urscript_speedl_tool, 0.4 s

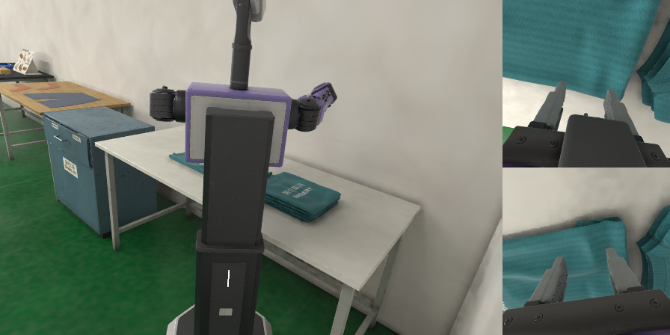R 102 604 1588, -4 100 4, 78 6 -63, 57. L -18 603 1443, -5 100 4, 77 6 -63, 57. Base. Camera 696, 3 38 92, 100 -9 0

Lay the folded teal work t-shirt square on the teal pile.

speedl(in_tool([-0.006, -0.203, 0.042, -0.10, 0.00, 0.00]), a=5) # right
rq_move(102) # right
speedl(in_tool([-0.005, -0.204, 0.040, -0.08, 0.00, 0.02]), a=5) # left
rq_move(101) # left
set_base([0.000, 0.000, 0.000])
